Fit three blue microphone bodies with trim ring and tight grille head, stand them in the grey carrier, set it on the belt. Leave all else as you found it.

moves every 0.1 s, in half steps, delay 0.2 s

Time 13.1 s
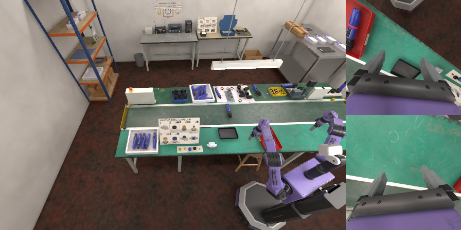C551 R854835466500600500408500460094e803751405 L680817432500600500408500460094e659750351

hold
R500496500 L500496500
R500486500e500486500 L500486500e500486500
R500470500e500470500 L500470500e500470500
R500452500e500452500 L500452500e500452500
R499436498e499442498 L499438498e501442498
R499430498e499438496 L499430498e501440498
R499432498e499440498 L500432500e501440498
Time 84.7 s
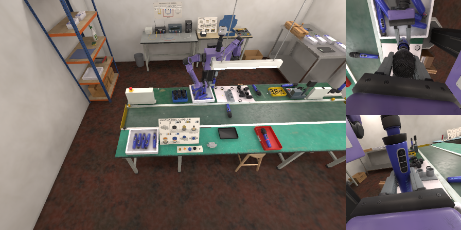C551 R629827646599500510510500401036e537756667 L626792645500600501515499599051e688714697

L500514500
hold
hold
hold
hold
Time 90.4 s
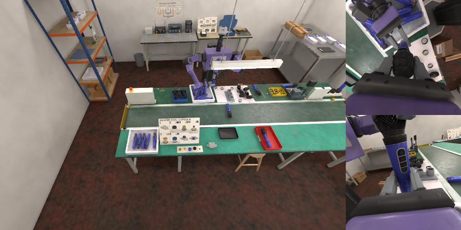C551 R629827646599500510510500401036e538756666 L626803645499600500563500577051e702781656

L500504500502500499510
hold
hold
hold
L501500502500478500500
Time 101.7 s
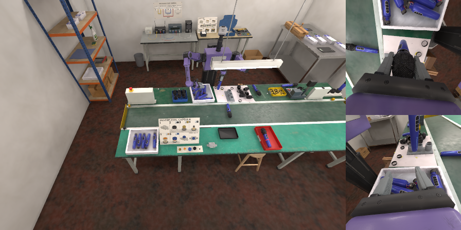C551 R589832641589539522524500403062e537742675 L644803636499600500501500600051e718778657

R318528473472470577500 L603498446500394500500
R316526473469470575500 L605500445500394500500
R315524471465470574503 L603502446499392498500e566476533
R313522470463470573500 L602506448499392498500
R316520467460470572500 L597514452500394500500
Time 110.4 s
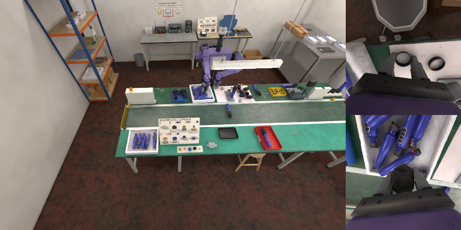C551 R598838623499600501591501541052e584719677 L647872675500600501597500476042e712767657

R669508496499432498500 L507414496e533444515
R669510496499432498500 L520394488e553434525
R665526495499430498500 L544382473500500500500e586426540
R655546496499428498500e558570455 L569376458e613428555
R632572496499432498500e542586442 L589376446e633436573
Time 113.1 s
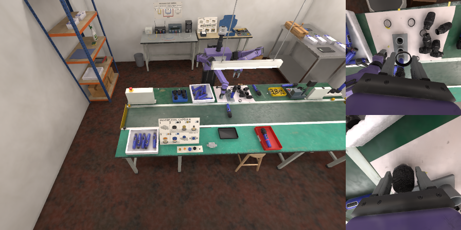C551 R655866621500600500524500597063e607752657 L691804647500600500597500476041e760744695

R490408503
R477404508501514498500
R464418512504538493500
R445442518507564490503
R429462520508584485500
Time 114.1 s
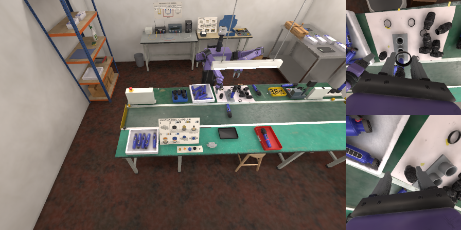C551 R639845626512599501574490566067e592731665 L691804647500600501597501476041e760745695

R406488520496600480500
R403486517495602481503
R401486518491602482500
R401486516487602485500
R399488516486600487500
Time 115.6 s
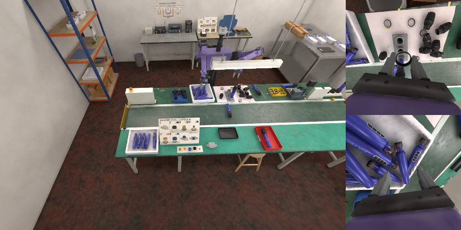C551 R594840634507590458563463432070e582712687 L691804647500600500597500476041e760745695

R491516484498498499496
R481534468495498495487
R467554449490496493500
R458566439487496491495
R457572437487496491500
R465572443488498493500e424580430
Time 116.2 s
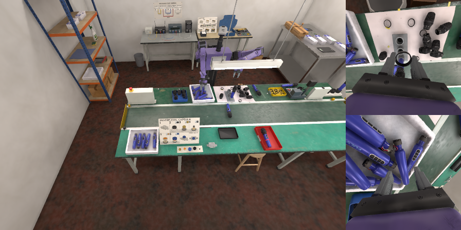C551 R592844630509589456564461434057e576716682 L692804647499600500597501476041e760745695

R479568450e453574438
R494562458495500497500e480564445
R502554464e496554455
R506546471
R505530482
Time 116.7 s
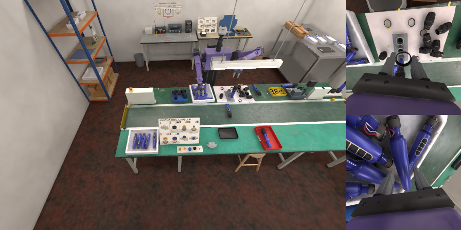C551 R586857619513586450563454437052e563731668 L691804647500600500597500476041e760744695

R504516491500500500460
R501506498500500500460
R500500500500500500460
R500502500500500500490
R500502500500498500490
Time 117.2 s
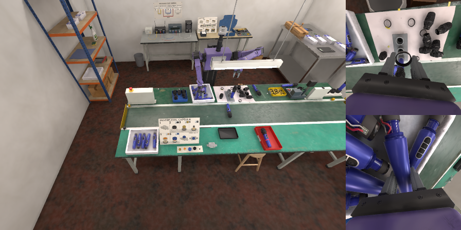C551 R587863615514585450563453438036e563736663 L691804647500600500597500476041e760744695

R500502500500500500490
hold
hold
R498496501 L496498499
R495474505 L477490498500502500500
R491446511 L451478495500504500500
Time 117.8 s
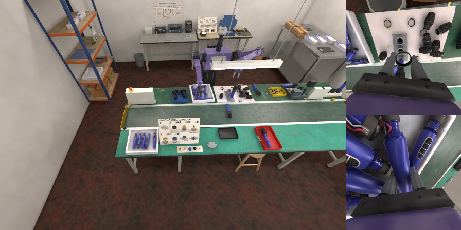C551 R587863615514585450562453438036e563737663 L691804647500600500597500476041e760745695

R486414516 L413462495500508500500
R484396523 L382448494498512501500e414446445
R494394529507502494500 L359440492498514501500e393444439
R508402537517506487500 L347440489498514501500e381448438
R535428542537514471500 L344446486501514502500e369456442
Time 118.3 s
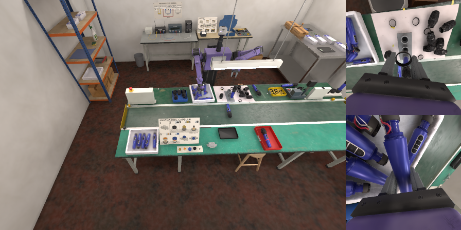C551 R585853617514585450562453438036e562728671 L681800646500600501596500473041e752738690

R557452548555522453500 L341456481501514502500e362466446
R579474552567528435500 L338472477501514502500e356482447
R591482555568530425500 L335490474499514502500e353496450
R596482554564530417500 L341514474499514502500e358514453
R598480553558530411500 L354532475499514502500e368526459
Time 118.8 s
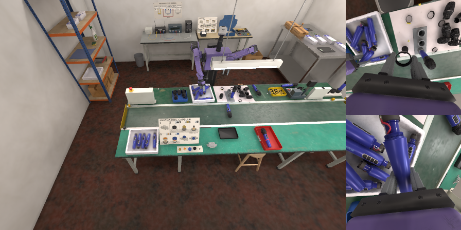C551 R591839626527591469547459422036e558719684 L652789643501600501593500464041e727730678

R599476549552532406500 L384536479499512502500e393530468
R600472546545532402500 L417532484e421528479
R600470544538532400500 L452520491
R597466541529530398500
R588466538520530401500e405704537 L493504498
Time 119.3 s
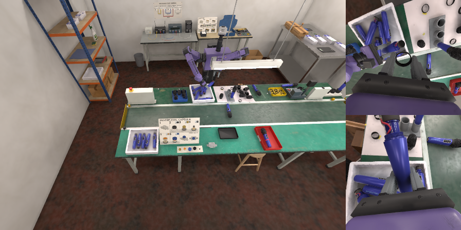C551 R610836636572569491509478403036e534736684 L625794638500600501590500456041e702733670

R575466531511530406500e444676522
R554472522505528424500
R535480513503524443500
R518488505500516465500
R509494504
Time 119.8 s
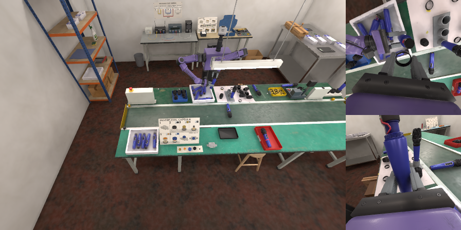C551 R628830644597515483483496402036e517771688 L622795638500600500590500456041e700735670

hold
hold
hold
hold
L510502522
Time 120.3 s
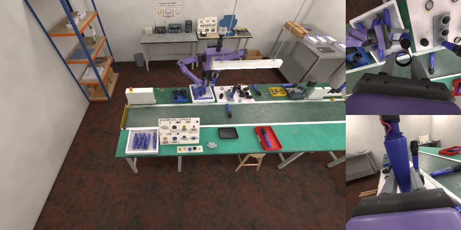C551 R630828644597500476476500403036e517778687 L622795638500600500590500456041e699735670

R500500500 L520508542
L524520549
L522532542499500498500
L515544525e517508493
L505552511e508518485
L501552504
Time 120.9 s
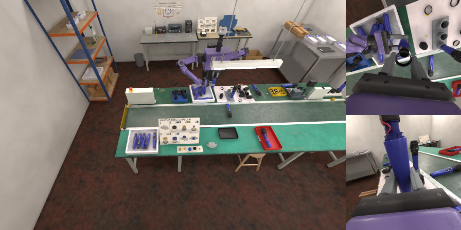C551 R630828644597500476476500403036e517778687 L625797644500600500590500456041e704732671

L501548502
L501532502
L501518502501500502512
hold
hold
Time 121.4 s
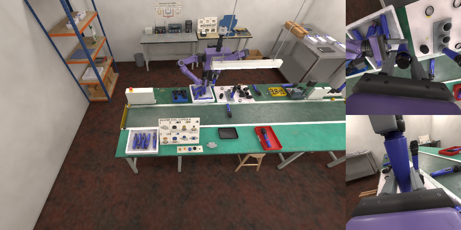C551 R630828644597500476476500403036e517777687 L626807645501600500590499456041e704736668

hold
L500496500
L500474500
L500448500
L500420494e502474520
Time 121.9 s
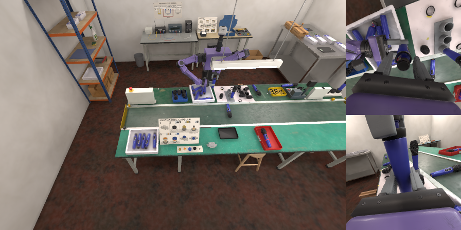C551 R630828644597500476476500403036e517777687 L626808645500600500590500456053e705736668

L503406482498502499500e497476519
L503416445499504498500e490492507
L505442409500506500503e476514490
L501496385500508500500e465540472
L500548384500510500500e466560462
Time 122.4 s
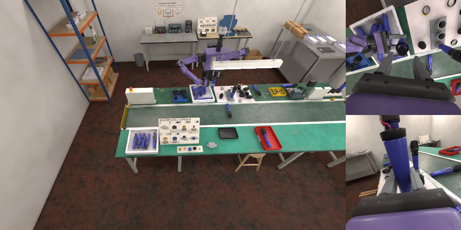C551 R630828644597500476476500403036e517778687 L626793641500600499589500455053e705732671

L521596413500510500500e497564459
L550622448500510500504e537560462
L574636477498510501500e570556470
L588638489498512501500e582554475
L590638495498512501500e581558479
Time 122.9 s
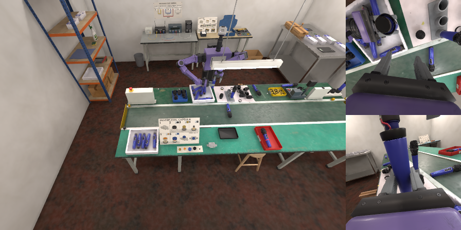C551 R630829644597500476476500403036e517778687 L630804623500600501586500449060e701742665

L588638496500512500503e577558484
L584634497500510500500e571562488
L580624496500508500500e562560491
L565600496500506500500
L549574498500506500500
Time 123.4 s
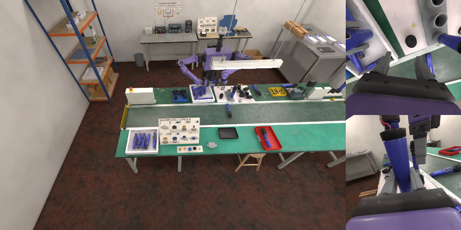C551 R630829644597500476476500403036e517778687 L647831622500600500582500443063e717753661

L529544498
hold
hold
hold
hold
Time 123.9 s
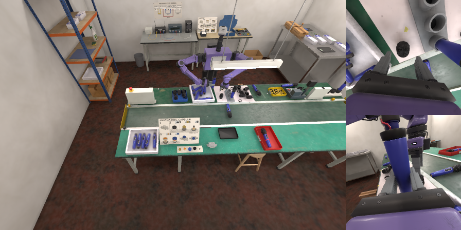C551 R630828644597500476476500403036e517777687 L655844622500600500580500440063e724760660

L498518501500498500497
L496538499
L496556499e489532491
L498560499e489534491
L498562501e493540491
L500562500
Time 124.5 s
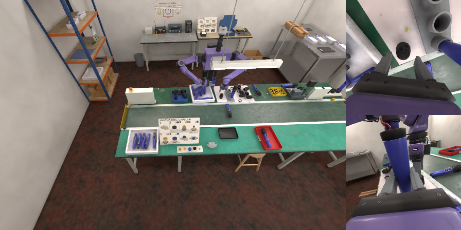C551 R630828644597500476476500403036e517777687 L654849621500600500581500441060e723762659

L501562502
L500560500
L500554500
L500546500
L500530500
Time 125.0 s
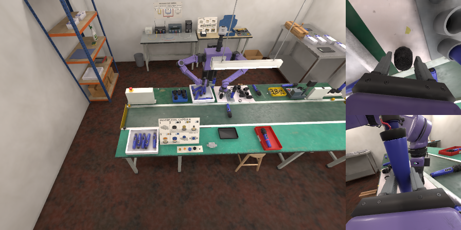C551 R630828644597500476476500403036e517778687 L654861621500600500581500441060e721769658

L501516502498500501460
L500506500498500501460
L501502502500500500490
L500502500500500500490
L500498500500500500490
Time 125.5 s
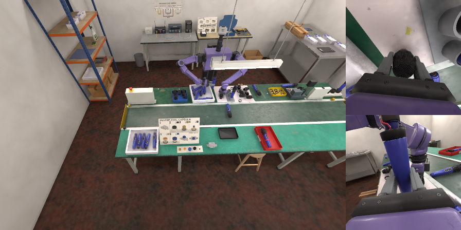C551 R630828644597500476476500403036e517778687 L654866621500600500581500441052e719772657

L500478500e507490502
L500452500e512476505
L500420500e517462508
L501400502e515448510
L497386505e514442513
L494384508502496499500
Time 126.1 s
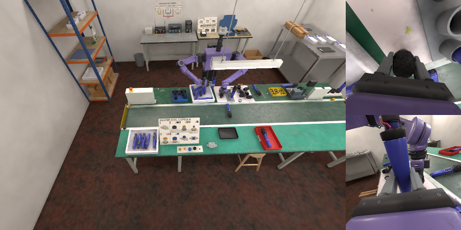C551 R630829644597500476476500403036e517778687 L654861621500600499581500441052e721769658

L491386511502470499500
L485392515502442499500
L481394520502416499500e482414526
L478394525500402500500e480412531
L477394529500396500500e475410536
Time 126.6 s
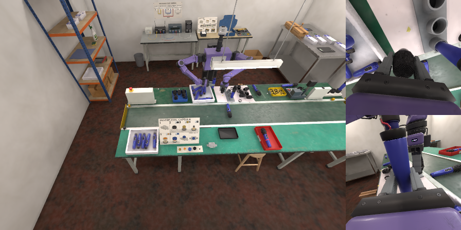C551 R630829644597500476476500403036e517778687 L653839623500600500587500451052e723756661

L475396530500394500500e470410542
L472398533502394499500e465412545
L469398536502394499500e463414552
L467400538502394499500e458418556
L465400539500394500500e455420563
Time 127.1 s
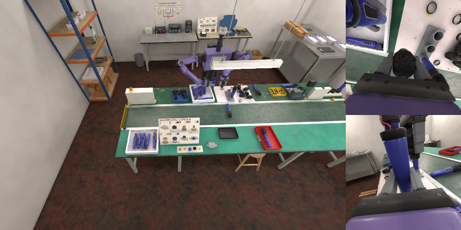C551 R630828644597500476476500403036e517778687 L648818628500600499599500517052e718739668

L464402541500392500500e455426567
L463406544500394500500e451430570
L457420547500398500500e449440569
L454436550500406500500
L459458545500424500500
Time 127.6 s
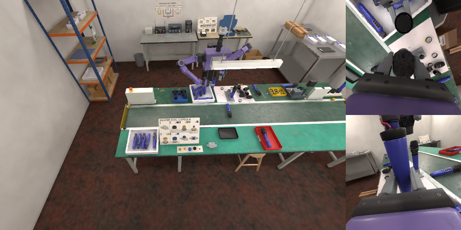C551 R630829644597500476476500403036e517778687 L641799635500600500563500578052e709723680

L469474536500444500500
L481486522501468502500
hold
hold
L500500500
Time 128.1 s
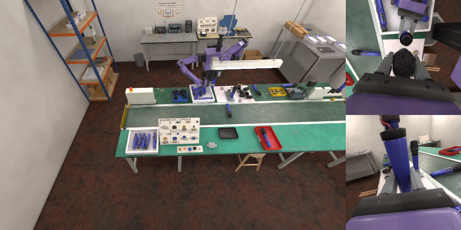C551 R630828644597500476476500403036e517778687 L634790644501600500518500598052e700715691

hold
hold
L481502505
L465502508
L455506511
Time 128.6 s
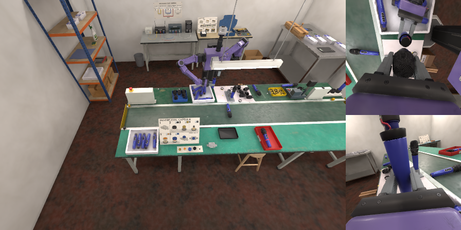C551 R630828644597500476476500403036e517778687 L634790644500600500516500599052e700715691

L457510508e466508491
L471514506e479508491
L484516502e487508491
L496518501e494506493
L501520502500500500500e496504495
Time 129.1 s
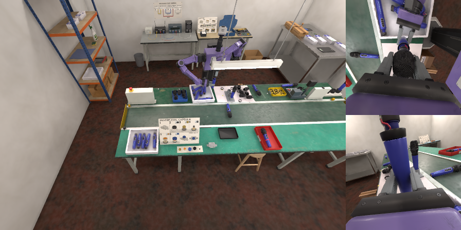C551 R630828644597500476476500403036e517778687 L626792645500600500516500599052e695716690

Le499502496
hold
L500502500
hold
hold
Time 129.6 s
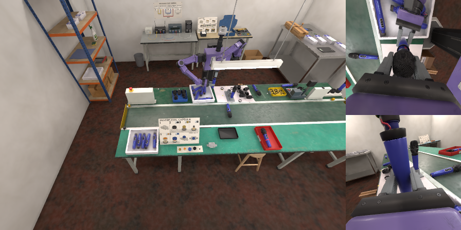C551 R630828644597500476476500403036e517778687 L626795645500600500516500599052e694717689

L500506500
L500514500
L500524500
L502526499
L502524499
L502520499
L500518500
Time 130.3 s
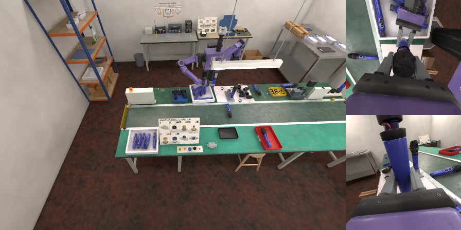C551 R630829644597500476476500403036e517778687 L626797645500600500516500599052e693717689

L500516500
L501514502
L501512502
hold
L500508500500506500500
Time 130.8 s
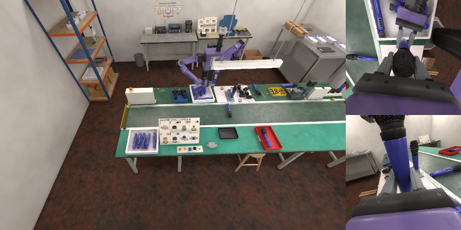C551 R630829644597500476476500403036e517778687 L626801645500600500516500599052e693718688

L500506500500544500500e516514477
L500506500500588500500
L502506499500626500500e542536444
L502506501500642500500
L502506501502648499500e545550437
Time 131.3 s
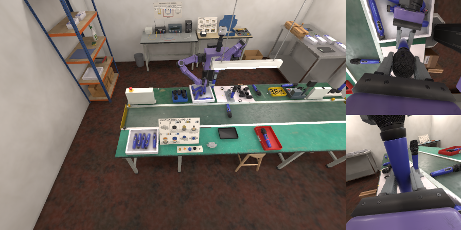C551 R630829644597500476476500403036e517778687 L626802645500600500532500595052e694719686

L502506501502648499500
L501506502502650499500e537562440
L502506501501650498500
L502506501501650498500e526566447
L502506501501650498500
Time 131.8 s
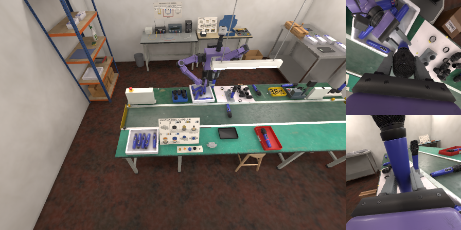C551 R630829644597500476476499403036e517778687 L626802645499600499596501527052e703728675

L502506501501650498500e520570453
L502506501499650498500
L502506499499650498500e513574459
L502506499500650500500
L502506499500650500500e505576465
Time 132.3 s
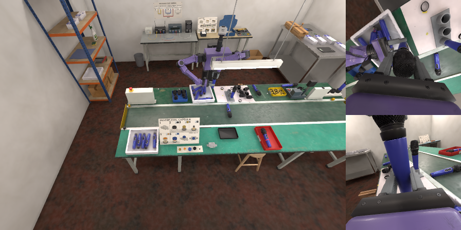C551 R630829644597500476476499403036e517778687 L626802645500600500575500433052e707740666

L502506499500650500500
L502506501500650500500e501576473
L502506501500650500500
L502506501500650500500e496578478
L502506499501650498500
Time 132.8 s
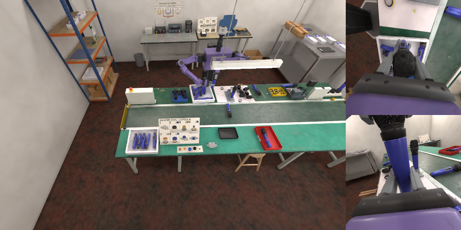C551 R630829644597501476476500403036e517777687 L626802645500600500484500401052e709753660

L502506499501650498500e483578484
L502506499501650498500
L501506502502650499500e483576490
L502506501501650498500
L502506501501650498500e487542498
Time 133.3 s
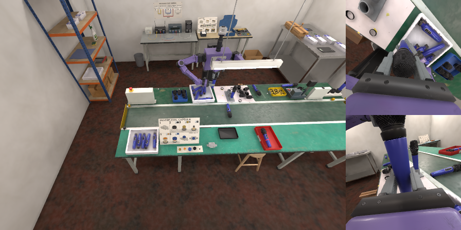C551 R630829644597500476476501403036e517778687 L626802645500600500408500460052e707767656

L502506499499650498500e491524498
L501506498499650498500e500508500
L500504500499650498500e498504501
L500506500499650498500e500502500
L500506500500650500500e500502500
